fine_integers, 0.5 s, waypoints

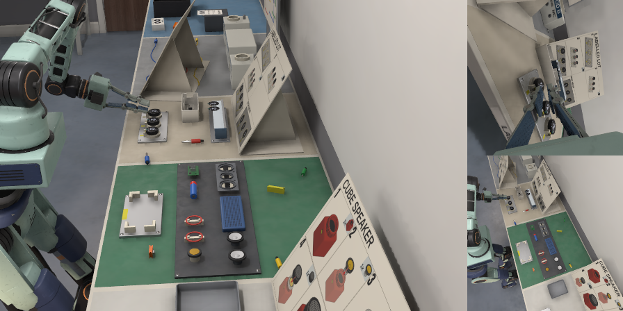R 278 524 46, 94 0 -34, 34 -1 94, 13. Base. Camera 466 -1456 894, 5 88 -47, 100 -6 -2
27806,52433,4570,14669,14523,10245,1300,0,0,0

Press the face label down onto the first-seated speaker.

27662,52419,5239,14672,14519,10243,1300,3,-25,0
